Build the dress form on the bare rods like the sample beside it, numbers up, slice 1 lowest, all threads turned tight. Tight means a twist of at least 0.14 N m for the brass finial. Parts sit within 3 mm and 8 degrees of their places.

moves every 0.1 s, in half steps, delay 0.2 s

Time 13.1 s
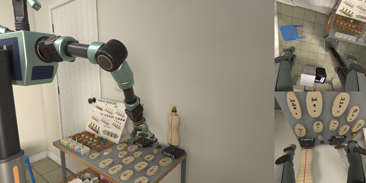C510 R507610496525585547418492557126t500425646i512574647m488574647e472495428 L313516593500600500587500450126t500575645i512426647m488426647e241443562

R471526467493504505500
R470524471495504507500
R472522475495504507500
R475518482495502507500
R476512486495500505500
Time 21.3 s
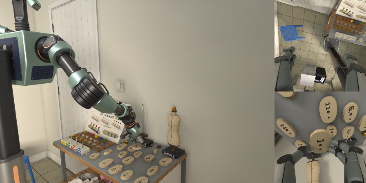C510 R499618504531590530445491583049t500466645i512535647m488528646e451529421 L313516593500600500587500450126t500575645i512426647m488426647e241443562

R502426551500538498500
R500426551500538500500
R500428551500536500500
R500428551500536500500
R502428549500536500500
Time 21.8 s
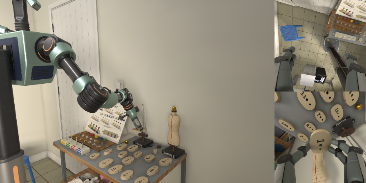C510 R500599517540590517477492597049t500466645i512535647m488528646e453535430 L313516593500600500587500450126t500575645i512426647m488426647e241443562

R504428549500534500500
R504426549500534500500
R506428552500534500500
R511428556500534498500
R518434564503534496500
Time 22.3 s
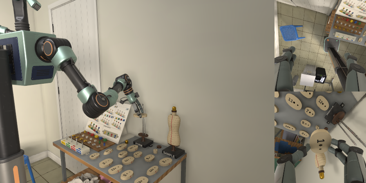C510 R501580531543590504509491599049t500466645i512535647m488528646e450549453 L313516593500600500587500450126t500575645i512426647m488426647e241443562

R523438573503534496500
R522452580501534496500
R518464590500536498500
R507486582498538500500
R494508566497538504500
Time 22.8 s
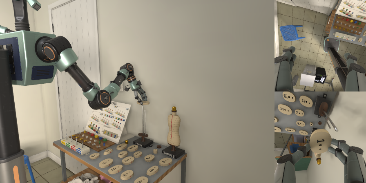C510 R506565550544589491539490592049t500466645i512535647m488528646e446550489 L313516593500600500587500450126t500575645i512426647m488426647e241443562

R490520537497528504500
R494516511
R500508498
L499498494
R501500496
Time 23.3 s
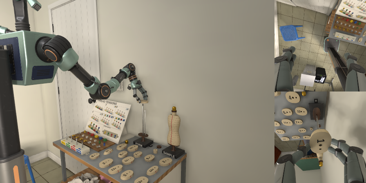C510 R505567562539590479559493580049t500466645i512535647m488528646e443543511 L313517593500600500587500450126t500575645i512426647m488426647e241444562

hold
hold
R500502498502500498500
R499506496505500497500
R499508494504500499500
